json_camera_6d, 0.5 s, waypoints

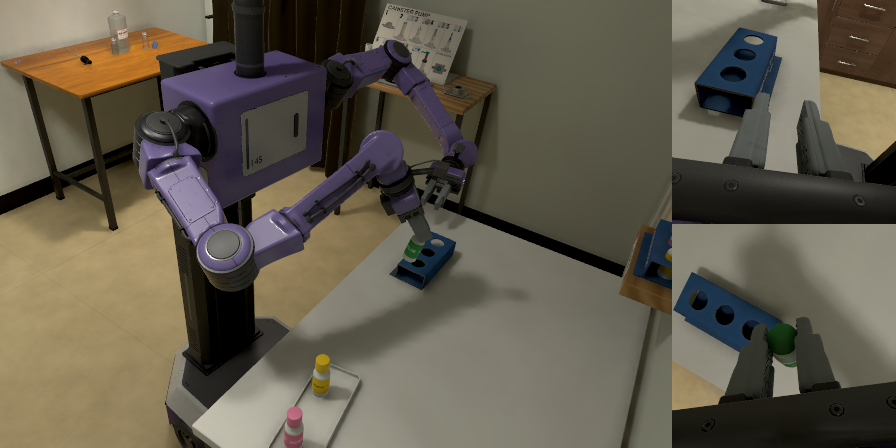R 179 13 1065, 45 70 55, 5 60 -80, 23. L 248 -59 1347, -50 68 -54, -86 -34 37, 26. Base. Camera 792, 7 -82 -57
{"right": {"position": [0.179, 0.013, 1.065], "rotation": [0.889, -0.390, -0.238, 0.048, 0.599, -0.800], "gripper": 0.023}, "left": {"position": [0.248, -0.059, 1.347], "rotation": [-0.069, -0.654, -0.754, -0.865, -0.337, 0.372], "gripper": 0.026}, "base": [0.000, 0.000, 0.000]}

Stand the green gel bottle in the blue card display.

{"right": {"position": [0.257, -0.027, 1.219], "rotation": [0.618, -0.786, 0.000, 0.626, 0.492, -0.605], "gripper": 0.017}, "left": {"position": [0.248, -0.059, 1.347], "rotation": [-0.069, -0.654, -0.753, -0.865, -0.337, 0.372], "gripper": 0.026}, "base": [0.000, 0.000, 0.000]}
